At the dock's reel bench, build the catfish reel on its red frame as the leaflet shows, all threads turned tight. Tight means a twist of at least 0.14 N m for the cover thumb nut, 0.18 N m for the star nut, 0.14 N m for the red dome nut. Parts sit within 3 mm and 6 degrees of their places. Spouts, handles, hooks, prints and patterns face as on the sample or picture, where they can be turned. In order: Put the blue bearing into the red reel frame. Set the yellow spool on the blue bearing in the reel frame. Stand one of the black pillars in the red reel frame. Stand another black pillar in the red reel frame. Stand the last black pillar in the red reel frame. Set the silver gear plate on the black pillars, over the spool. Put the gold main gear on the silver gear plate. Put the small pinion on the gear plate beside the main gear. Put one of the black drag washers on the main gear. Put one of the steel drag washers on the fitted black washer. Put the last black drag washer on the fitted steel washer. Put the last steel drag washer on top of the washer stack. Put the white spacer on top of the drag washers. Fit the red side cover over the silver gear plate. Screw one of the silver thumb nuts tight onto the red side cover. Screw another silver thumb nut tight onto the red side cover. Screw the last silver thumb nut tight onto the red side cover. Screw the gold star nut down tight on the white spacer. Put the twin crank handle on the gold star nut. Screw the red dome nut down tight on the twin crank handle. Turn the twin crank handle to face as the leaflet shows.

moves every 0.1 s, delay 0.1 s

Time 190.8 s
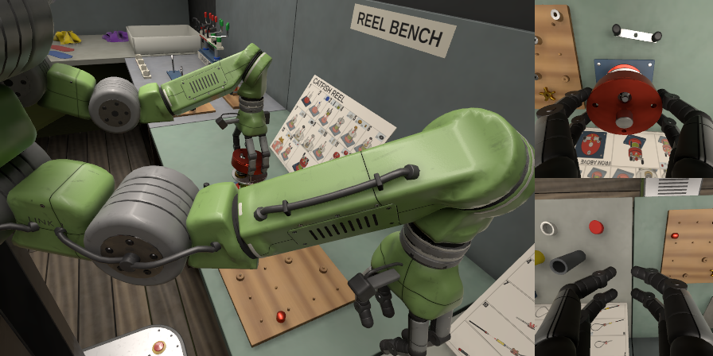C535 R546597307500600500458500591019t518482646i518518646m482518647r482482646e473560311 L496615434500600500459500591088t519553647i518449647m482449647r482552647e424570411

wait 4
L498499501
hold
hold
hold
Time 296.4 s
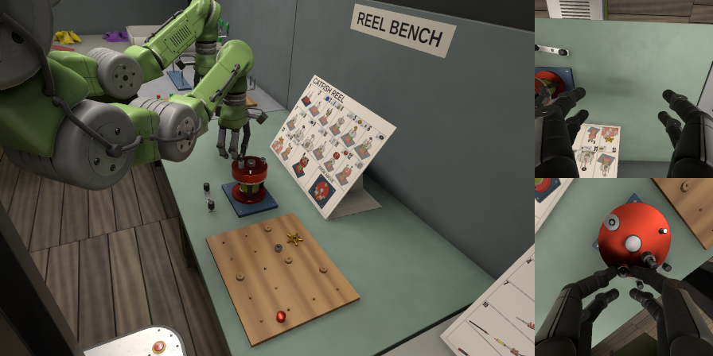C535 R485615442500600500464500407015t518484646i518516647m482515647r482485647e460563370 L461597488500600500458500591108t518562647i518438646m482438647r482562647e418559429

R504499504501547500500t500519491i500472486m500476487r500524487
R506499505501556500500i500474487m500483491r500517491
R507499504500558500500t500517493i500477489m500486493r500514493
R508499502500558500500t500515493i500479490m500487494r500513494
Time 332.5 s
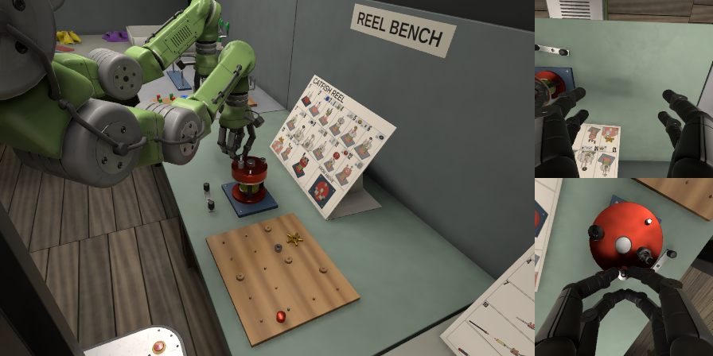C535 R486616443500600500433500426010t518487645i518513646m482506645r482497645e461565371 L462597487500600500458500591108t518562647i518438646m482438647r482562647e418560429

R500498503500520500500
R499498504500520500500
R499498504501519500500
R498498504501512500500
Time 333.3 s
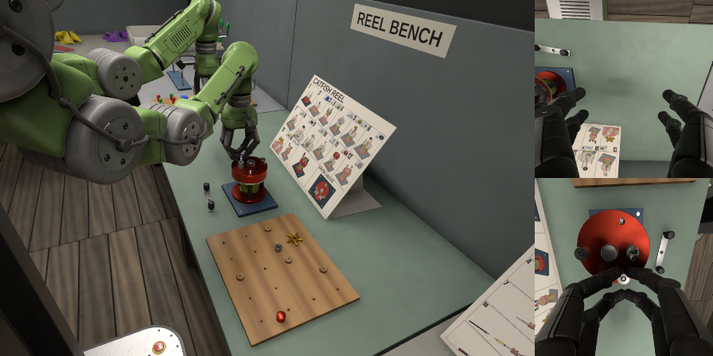C535 R488616443500600500409500458003t519491644i518510645m482506645r482497645e462565372 L462597487500600500458500591108t518562647i518438646m482438647r482562647e418560429

R496492506t500499500i500501500m500501500r500499500
R496492506t500499500r500499500
R497493504t499500499i500499498m500501499r500499499
Rt500498500i500500499m500502500r500499500
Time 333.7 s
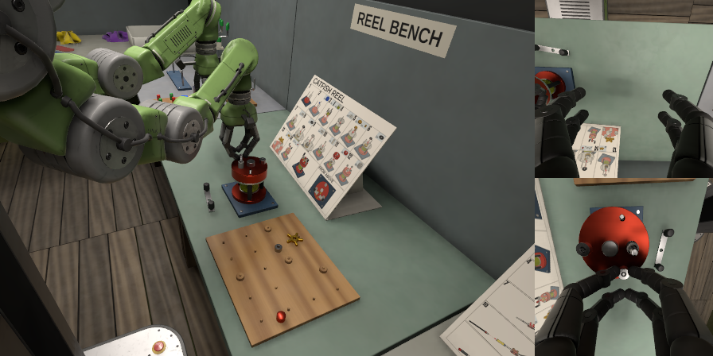C535 R487614445500600500409500458009t520488644i518514646m482508646r482494646e462564373 L461597488500600500458500591108t518562647i518438646m482438647r482562647e418560429

Rt500494501i500505500m500507500r500493500
Rt499493502i500507501m500510501r500488501
Ri500506501m500509501r500488501
Rm500506501
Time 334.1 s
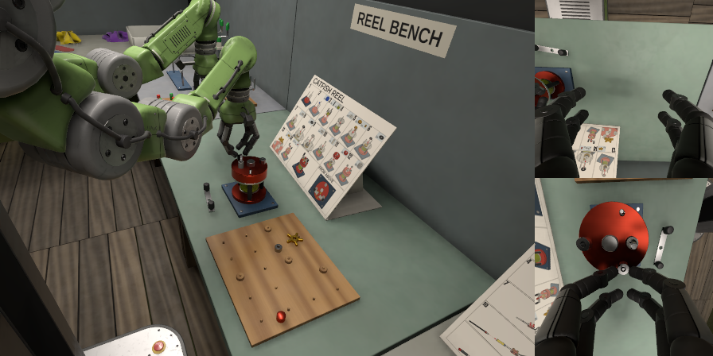C535 R487614445500600500409500458016t519484645i518516646m482513646r482489646e462564373 L461597488500600500458500591108t518562647i518438646m482438647r482562647e418560429

hold
R499500499t500499500m500502500r500498500
Rt500499501
hold
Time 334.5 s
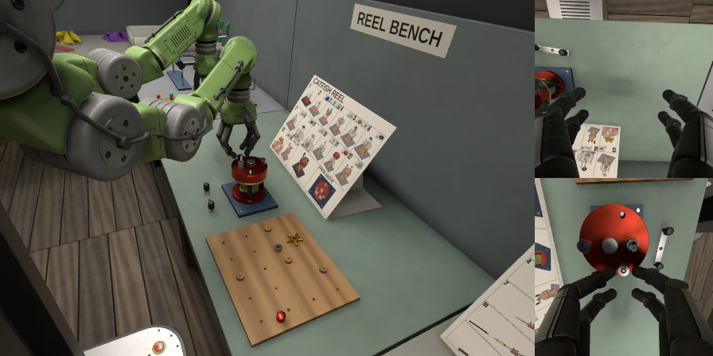C535 R487614445500600500409500458021t518481646i518519646m482519647r482481647e462564373 L461597488500600500458500591108t518562647i518438646m482438647r482562647e418560429

Ri500501500
hold
R500495498
R500487498
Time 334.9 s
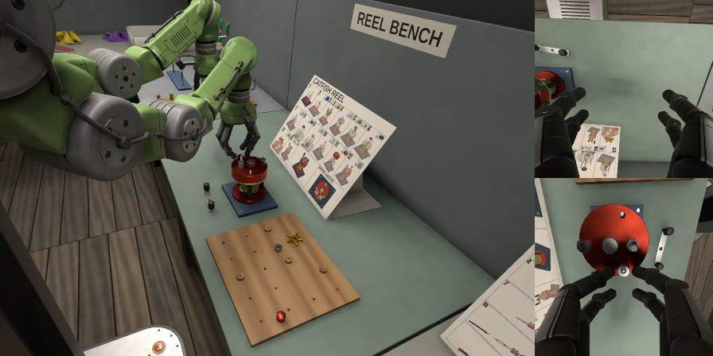C535 R487614445500600500409500458023t518480647i518520646m482520646r482480647e462564372 L461597488500600500458500591108t518562647i518438646m482438647r482562647e418560429

R500476497
R501465495
R506465483
R514475465
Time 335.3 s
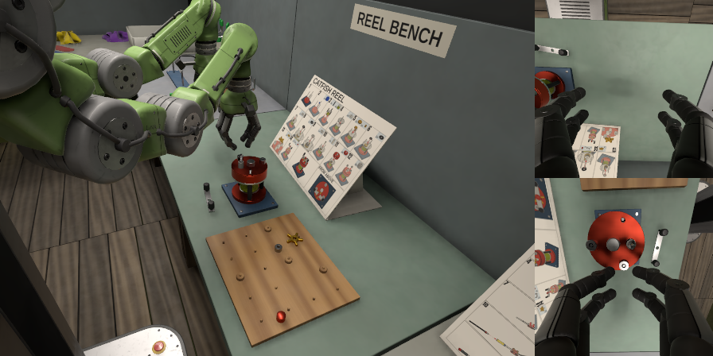C535 R488605444500600501409501458023t518480647i518520646m482520646r482480647e462561373 L461597488500600500458500591108t518562647i518438646m482438647r482562647e418560429

R520487451
R523494446
R523498445
R523500446
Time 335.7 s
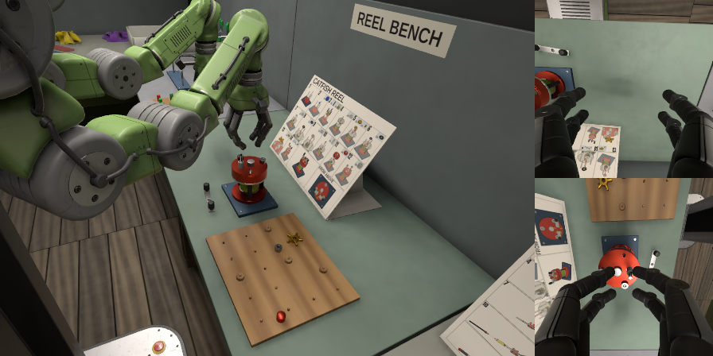C535 R496597426500600501409501458023t518480647i518520646m482520646r482480647e464562360 L461597488500600500458500591108t518562647i518438646m482438647r482562647e418560429

R522501447
R522501446
R523501446
R523501446
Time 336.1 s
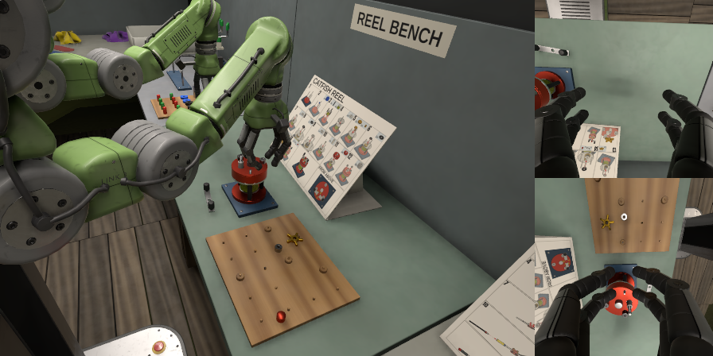C535 R506597404500600501409501458023t518480647i518520646m482520646r482480647e464563345 L461597488500600500458500591108t518562647i518438646m482438647r482562647e418560429

R523501445
R523502445
R522503447
R521505450
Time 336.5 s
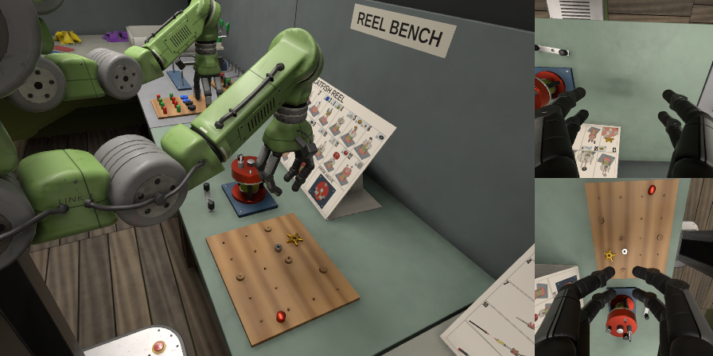C535 R516598382500600501409501458023t518480647i518520646m482520646r482480647e463563333 L461597488500600500458500591108t518562647i518438646m482438647r482562647e418560429

R518509458
R513512470
R506511482
R502505492
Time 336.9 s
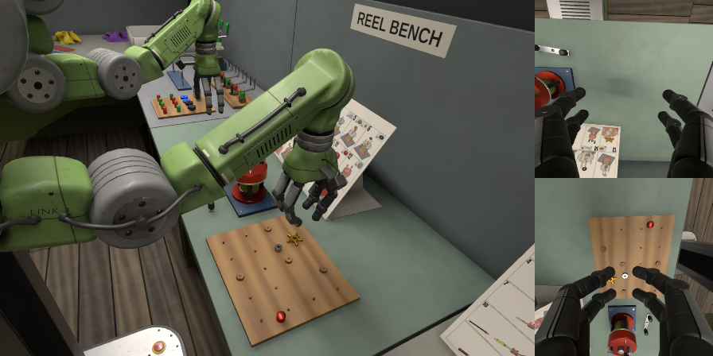C535 R524601365500600501409500458023t518480647i518520646m482520646r482480647e462565326 L461597488500600500458500591108t518562647i518438646m482438647r482562647e418560429

hold
hold
hold
R499500499
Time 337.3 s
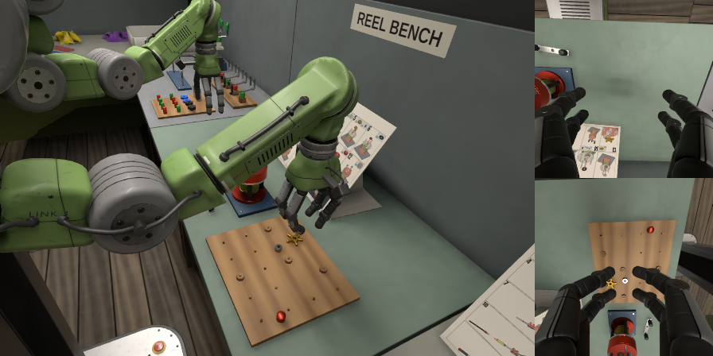C535 R525603363500600500409500458023t518480647i518520646m482520646r482480647e462566326 L461597488500600500458500591108t518562647i518438646m482438647r482562647e418560429

B500501500
B499506500
B497516500
B495528501
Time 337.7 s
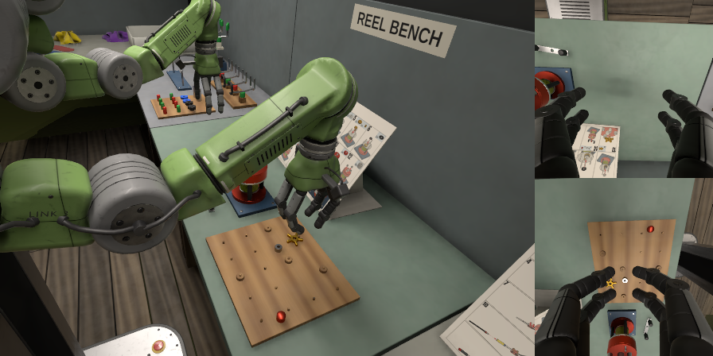C535 R525603363500600500409500458023t518480647i518520646m482520646r482480647e462566327 L461597488500600500458500591108t518562647i518438646m482438647r482562647e418560430

B493538501
B492547500
B491553500
B490556500
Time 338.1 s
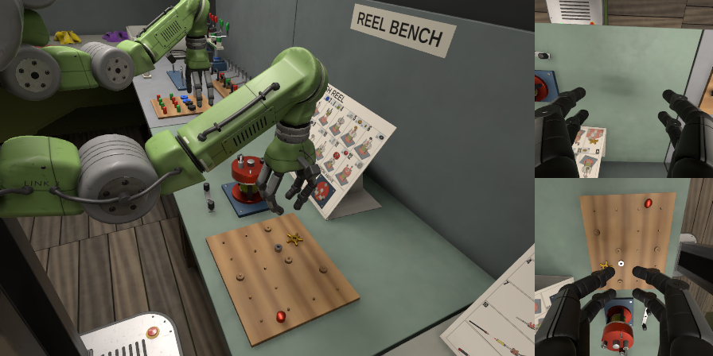C535 R514603378500600500409500458023t518480647i518520646m482520646r482480647e453566339 L450597503500600500457500591108t518562647i518438646m482438647r482562647e409560442

B490556501
B491555501
B492551500
B492544500
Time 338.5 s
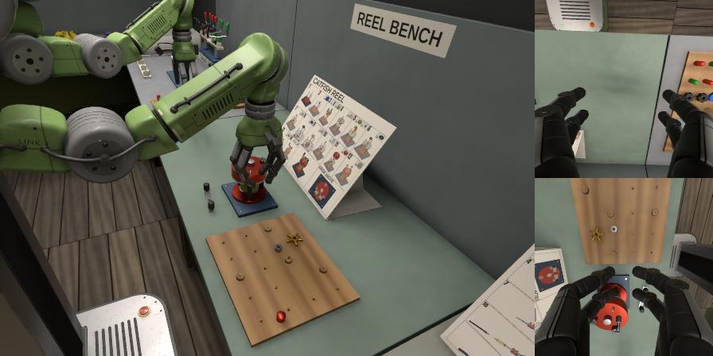C535 R500603399500600500410500457023t518480647i518520646m482520646r482480647e439566360 L436597524500600500457500590108t518562647i518438646m482438647r482562647e394560462

B493536500
B495526501
B498514500
hold
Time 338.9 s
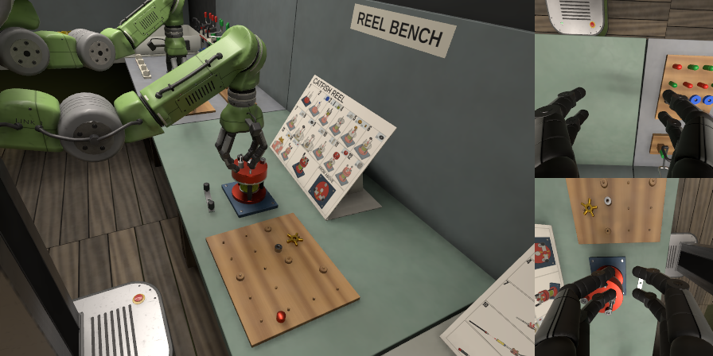C535 R491602412500600500410500457023t518480647i518520646m482520646r482480647e429566373 L427598536500600499457501590108t518562647i518438646m482438647r482562647e385560476

hold
hold
hold
hold
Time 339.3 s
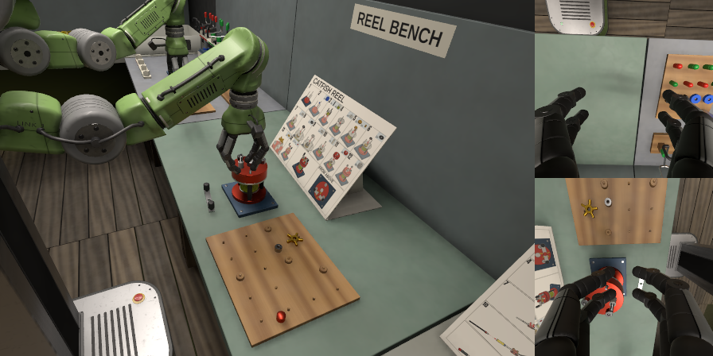C535 R493603410500600500409500458023t518480647i518520646m482520646r482480647e429566374 L428597535500600500457500590108t518562647i518438646m482438647r482562647e385560477

hold
hold
hold
hold
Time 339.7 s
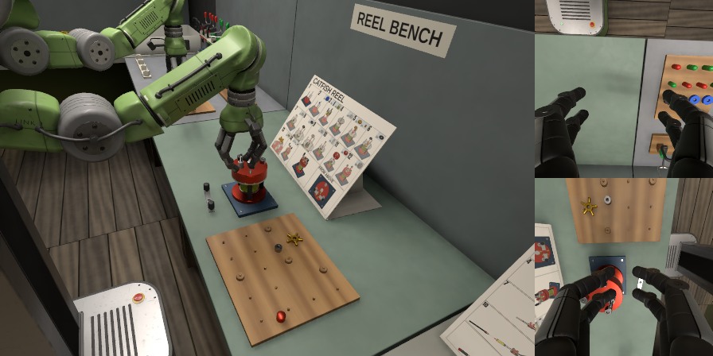C535 R491603411500600500410500457023t518480647i518520646m482520646r482480647e429566374 L427597536500600500457500590108t518562647i518438646m482438647r482562647e384560477

R505505492
R510510486500501500500e504502497
R517517479500503500500e505502495
R523524472500504500500e508505494
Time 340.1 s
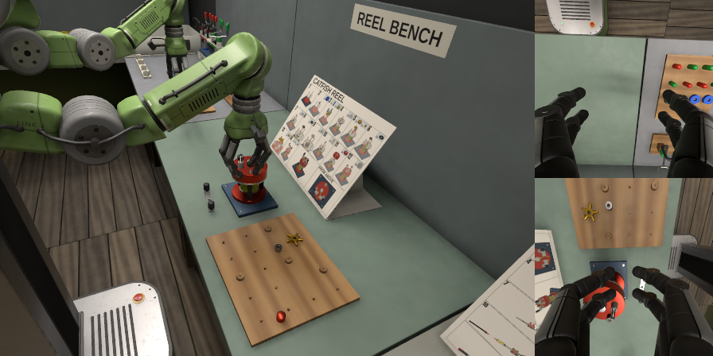C535 R495606407500600500409500458023t518480647i518520646m482520646r482480647e429566373 L428597536500600500457500590108t518562647i518438646m482438647r482562647e385560477

R527529467500504500500
R530530465500504499500
R529532465500504499500
R526532468500504499500
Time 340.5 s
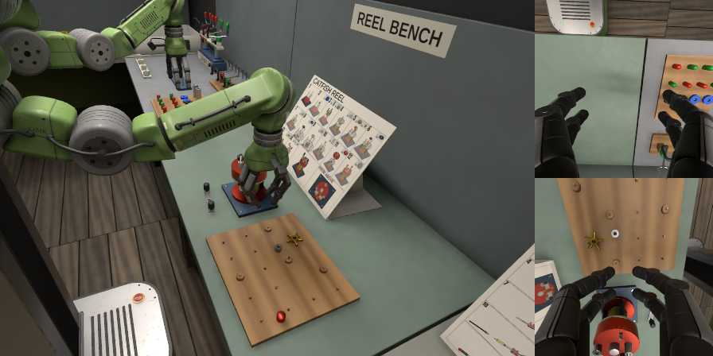C535 R507618394499600500407499464023t518480647i518520646m482520646r482480647e435570371 L428597536500600500457500590108t518562647i518438646m482438647r482562647e384560477

R519528477500503499500
R511522485
R504512493500501499500
R500503498
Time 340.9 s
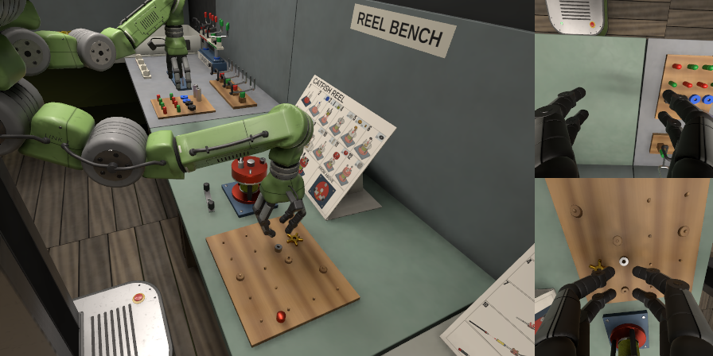C535 R515630385499600500406499467023t518480647i518520646m482520646r482480647e440574369 L428597536500600500457500590108t518562647i518438646m482438647r482562647e384560477

hold
hold
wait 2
R499500500
R499500501
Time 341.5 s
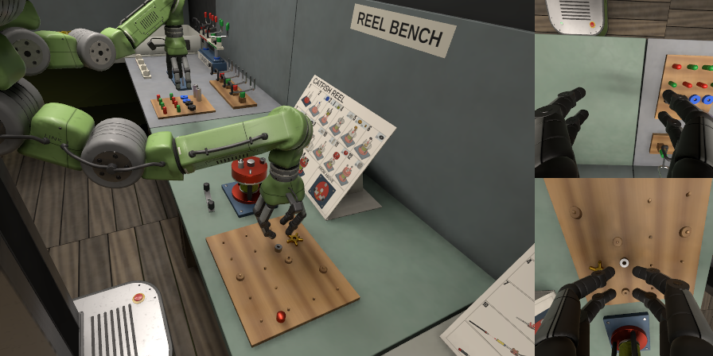C535 R515630385500600500405500468023t518480647i518520646m482520646r482480647e440574369 L428597536500600500457500590108t518562647i518438646m482438647r482562647e384560477

hold
hold
hold
R498509499
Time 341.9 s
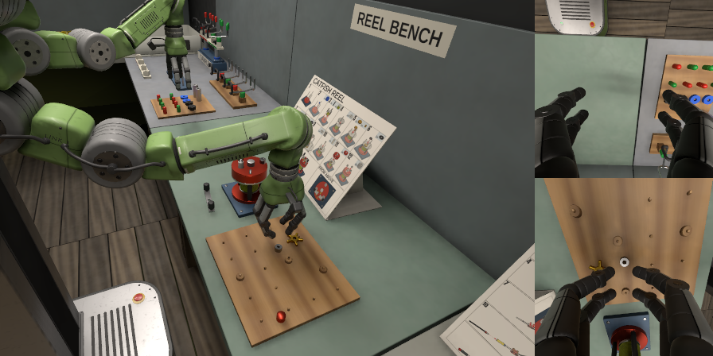C535 R515630386500600500405500468023t518480647i518520646m482520646r482480647e440574369 L428597536500600500457500590108t518562647i518438646m482438647r482562647e384560477

R498518499
R499521499
R499519499
R499515499
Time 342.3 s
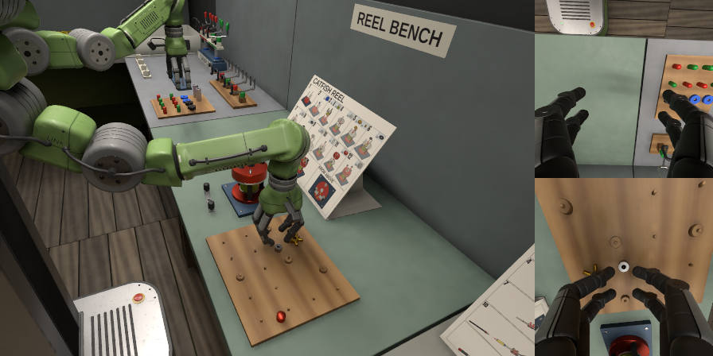C535 R515638386500600500405500468023t518480647i518520646m482520646r482480647e439576369 L428597536500600500457500590108t518562647i518438646m482438647r482562647e384560477

R499511499
R499505499
hold
R499499500
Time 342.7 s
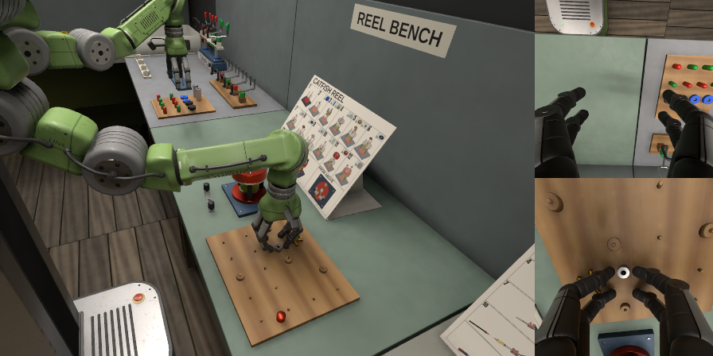C535 R514642386500600500405500468023t518480647i518520646m482520646r482480647e439578369 L428597536500600500457500590108t518562647i518438646m482438647r482562647e384560477

hold
Rt500504499i500498500m500498500r500503500
Rt500506499i500496500m500495500r500505500
R499500499500501500500t500506500r500505500
Rt500504500i500496500m500495500r500505500
R499499499500499500500t500499500i500496500m500496500r500504500
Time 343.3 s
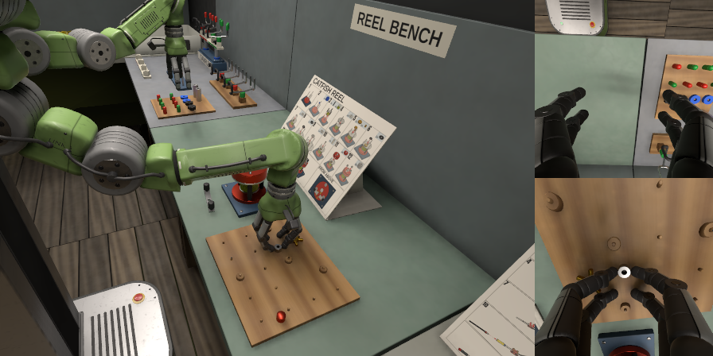C535 R514642386500600500405500468016t518485646i518517646m482517646r482484647e439578369 L428597536500600500457500590108t518562647i518438646m482438647r482562647e384560477

Rt500502499i500497499m500497499r500504499
Rt500506498i500492497m500493497r500507497
Rt500511496i500488495m500489495r500511495
R500499500
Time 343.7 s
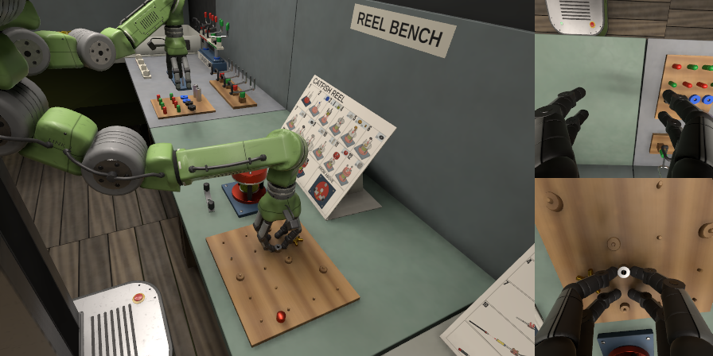C535 R514642386500600500405500467014t518485647i518516646m482512646r482489646e439578369 L428597536500600500457500590108t518562647i518438646m482438647r482562647e384560477

R500494500t500510496i500487495m500493497r500507497
R499488500500501499500m500495498
R498481503500504499500
R497476508500508500500
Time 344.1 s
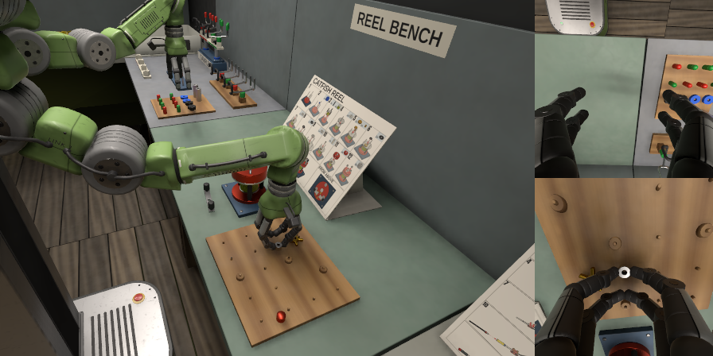C535 R515639386500600500405500468012t518487646i518515646m482507643r482494643e439578369 L428597536500600500457500590108t518562647i518438646m482438647r482562647e384560477

R495475516500518501500
R493476525500527501500
R492477530500531500500
R491478530500533500500
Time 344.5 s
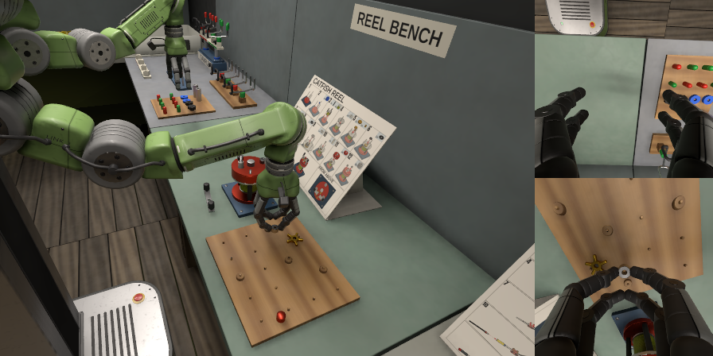C535 R513629392500600500400500493012t518487646i518515646m482507643r482494643e439575371 L427597536500600500457500590108t518562647i518438646m482438647r482562647e384560477

R491479529500534500500
R491480528500533501500
R491480528501533501500
R490481527501533500500
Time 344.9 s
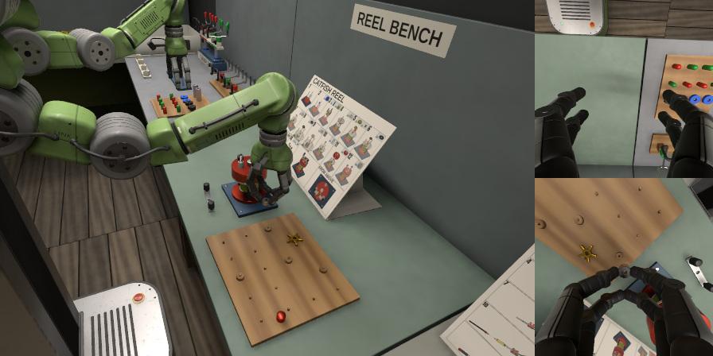C535 R509620405500600499409501541012t518487646i518515646m482507643r482494643e439574375 L428597536500600500457500590108t518562647i518438646m482438647r482562647e384560477

R490482526500533500500
R490483526500533500500
R490485524500532500500e504493511
R490489522501529500500
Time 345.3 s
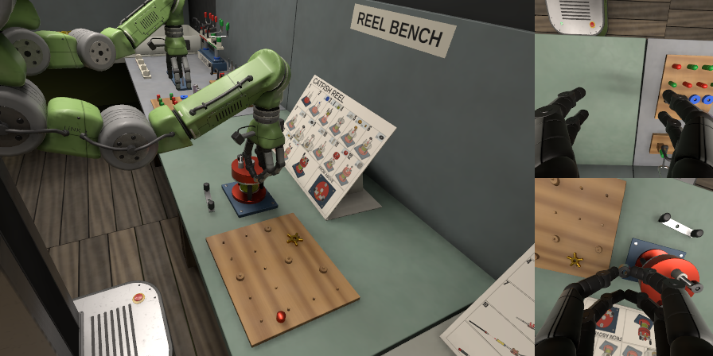C535 R505612417501600500439501580012t518487646i518515646m482507643r482494643e440572380 L428597536500600500457500590108t518562647i518438646m482438647r482562647e384560477

R492496516501523500500
R494501511501516501500
R497502505500508501500
hold
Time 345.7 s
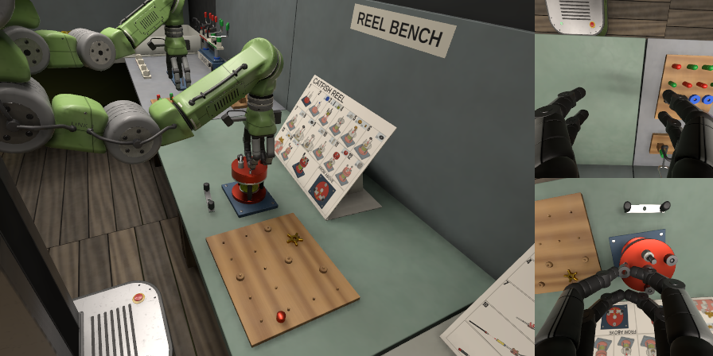C535 R501610425500600500471500596012t518487646i518515646m482507643r482494643e440572384 L427597536500600500457500590108t518562647i518438646m482438647r482562647e384560477

Re498494498
hold
hold
R499503498
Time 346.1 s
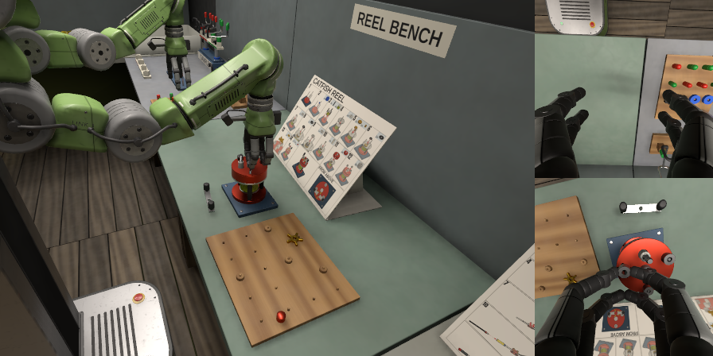C535 R501611426500600500473500596012t518487646i518515646m482507643r482494643e440571384 L428597536500600500457500590108t518562647i518438646m482438647r482562647e384560477

R499506498
R499508498
R500508498501500499500
R499505498
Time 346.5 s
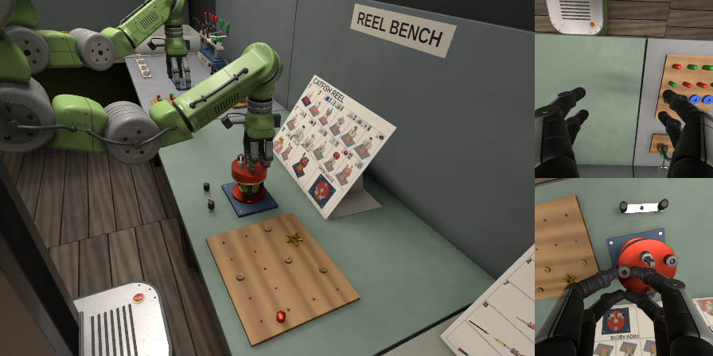C535 R501613425500600500473500596012t518487646i518515646m482507643r482494643e440573384 L427597536500600500457500590108t518562647i518438646m482438647r482562647e384560477

hold
R499499499
hold
R499499499500501500500
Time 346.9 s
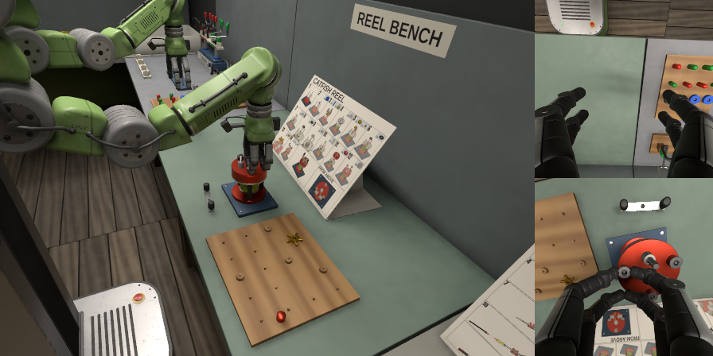C535 R501614425501600500473500596012t518487646i518515646m482507643r482494643e439574383 L428597536500600500457500590108t518562647i518438646m482438647r482562647e384560477

R499499498500508500500
R500499496500517500500 L499499499
R499500494500533500500e502502498
R498500492500547500500e500503497
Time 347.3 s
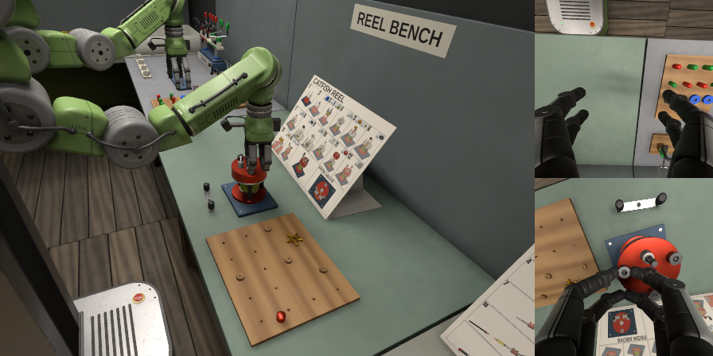C535 R501614424500600500485500599012t518487646i518515646m482507643r482494643e440574383 L428597536500600500457500590108t518562647i518438646m482438647r482562647e384560477

R496499491500554500500e498503496
R495499492500555500500e497502496
R494499493500555500500e496500496
R493500494501555500500
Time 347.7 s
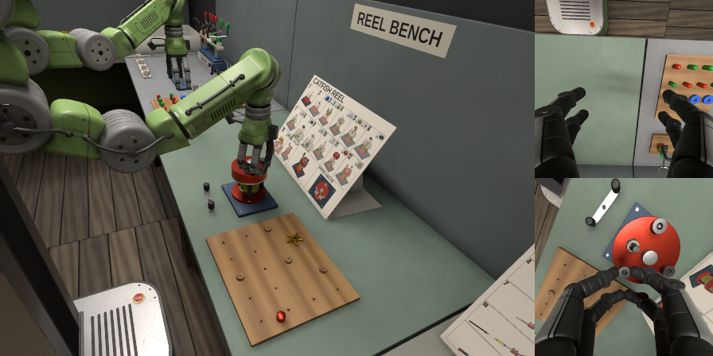C535 R500614421501600500557500582012t518487646i518516646m482507643r482494643e438576381 L427597536500600500457500590108t518562647i518438646m482438647r482562647e384560477

R492500496501555500500
R492500497500555501500
R491499499500555501500
R492500501500552500500
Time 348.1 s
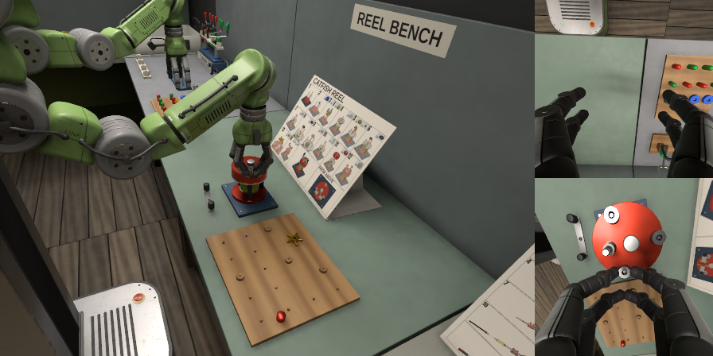C535 R497615420500600500599500515012t518487646i518515646m482507643r482494643e436578380 L427597536500600500457500590108t518562647i518438646m482438647r482562647e384559477

R495500501500532500500
R498499500500511500500
hold
R499499499500500500500
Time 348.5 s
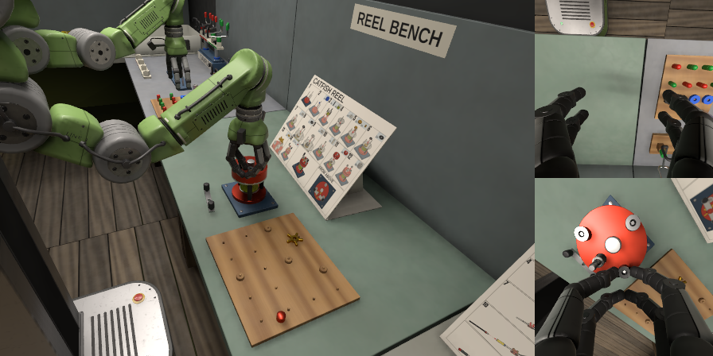C535 R495615420500600500594500466012t518487646i518515646m482507643r482494643e435580380 L427597536500600500457500590108t518562647i518438646m482438647r482562647e384559477

hold
hold
R500500499500498500500t500507498i500490497m500496499r500504499
R501500499500493500500t500502499i500496499m500499499r500501499
